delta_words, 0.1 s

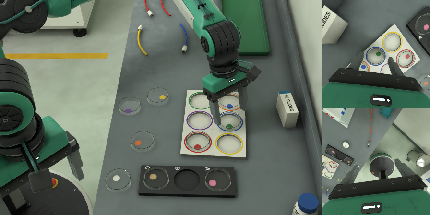R -211 560 375, 0 100 0, -75 0 -66, 110. L 130 820 777, 14 97 -21, -85 1 -53, 74. Camera 1685, -4 71 70, 100 6 0

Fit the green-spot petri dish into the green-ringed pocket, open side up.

R right 0 tipaway 0 L down 10 tipaway 0
